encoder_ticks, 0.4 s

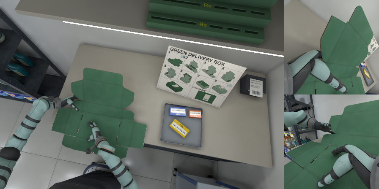R joints 23 16 -36 104 43 -52 65, 446 55 867, -5 75 -66, 98 16 11, 81, tips 11 -10 103, 18 89 104, 7 90 105. L joints 42 32 -20 71 114 -67 66, 588 111 944, -19 -97 -12, -85 10 51, 81, tips 13 10 103, 18 -91 104, 4 -89 106. Torso joints 267. Base. Camera 384 -277 1861, 34 6 -94, 19 -98 1
2311,2235,1635,3235,2538,1457,2786,81,11,-10,103,18,89,104,7,90,105,2525,2413,1822,2852,3346,1289,2801,81,13,10,103,18,-91,104,4,-89,106,267,0,0,2048

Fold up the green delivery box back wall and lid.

2315,2232,1633,3226,2546,1449,2791,81,12,-10,103,18,89,104,0,87,106,2422,2422,1878,2995,3362,1298,2657,81,13,10,103,18,-89,104,4,-89,105,266,0,0,2048
